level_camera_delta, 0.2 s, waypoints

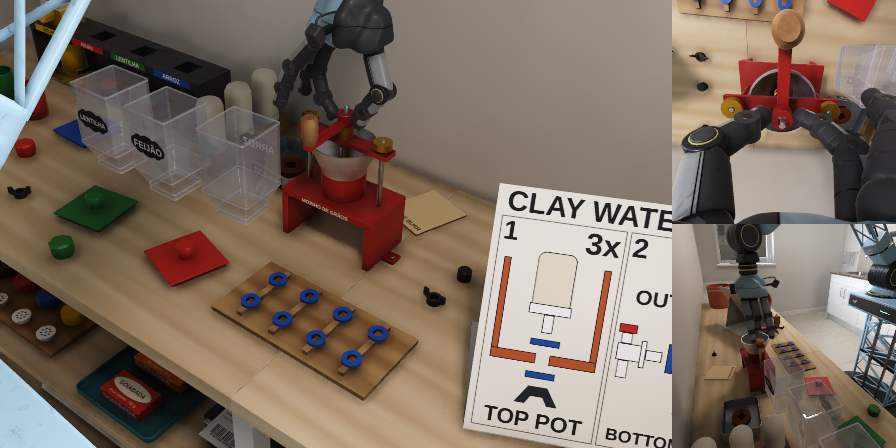R 24 495 952, -5 100 -2, -81 -3 59, 24, tips 0 -26 175, 30 94 176, 0 21 178, -30 94 176. Camera 728, 1 59 80, 100 -2 0

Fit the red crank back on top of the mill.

R500496500500500500517t500490501i500517491m500512500r500517491
